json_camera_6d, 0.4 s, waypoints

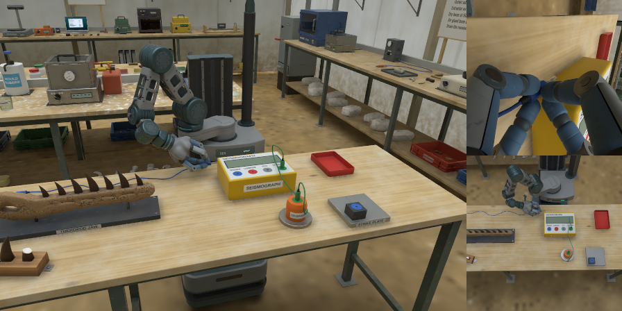R -114 20 1392, 79 41 46, 58 -26 -77, 10, tips 0 -20 155, 9 0 153, 0 9 153, -20 0 156. Base. Camera 695, 1 -90 -44
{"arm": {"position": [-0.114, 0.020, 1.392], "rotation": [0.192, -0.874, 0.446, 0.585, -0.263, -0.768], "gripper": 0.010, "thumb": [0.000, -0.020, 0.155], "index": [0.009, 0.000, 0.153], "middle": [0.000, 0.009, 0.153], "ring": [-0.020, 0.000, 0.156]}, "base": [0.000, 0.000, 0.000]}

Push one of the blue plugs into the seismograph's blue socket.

{"arm": {"position": [-0.116, -0.018, 1.374], "rotation": [0.191, -0.872, 0.450, 0.661, -0.224, -0.716], "gripper": 0.000, "thumb": [0.000, -0.013, 0.153], "index": [0.002, 0.000, 0.149], "middle": [0.000, 0.002, 0.149], "ring": [-0.007, 0.000, 0.150]}, "base": [0.000, 0.000, 0.000]}
